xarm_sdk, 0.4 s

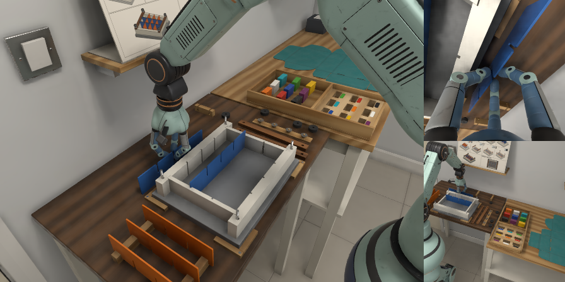R 549 9 56, 8 1 -100, 100 -3 8, 16, tips 0 -16 147, 14 8 146, -14 9 146. Base. Camera 115 436 554, 46 -65 -61, -82 -57 -2
arm.set_servo_cartesian([548.9, 8.5, 55.8, 175.7, -0.5, 88.4])
arm.set_gripper_position(98)
arm.move_thumb(0.0, -16.2, 146.7)
arm.move_index(13.6, 7.9, 146.4)
arm.move_middle(-14.2, 8.6, 146.4)
base.move(0.0, 0.0, 0.0)

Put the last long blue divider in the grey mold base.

arm.set_servo_cartesian([548.7, 8.5, 54.9, 175.7, -0.5, 88.4])
arm.set_gripper_position(42)
arm.move_thumb(0.0, -11.2, 146.7)
arm.move_index(9.6, 5.9, 146.4)
arm.move_middle(-10.2, 5.6, 146.4)
base.move(0.1, 0.0, 0.0)
